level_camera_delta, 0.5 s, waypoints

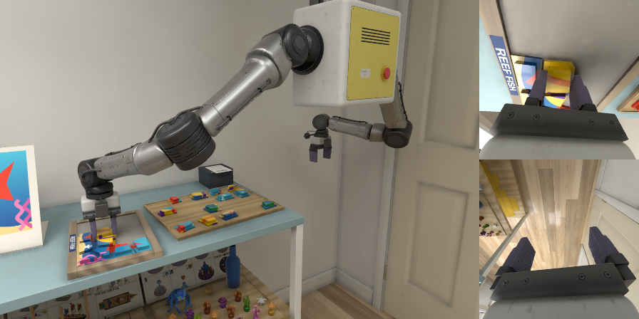R 382 347 1493, 0 100 0, 77 0 64, 94. L -391 391 829, 0 100 0, 91 0 42, 40. Base. Camera 1287, 0 23 97, 100 2 0

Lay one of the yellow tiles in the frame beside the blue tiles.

R500500500 L498504496500500500497 B500500500
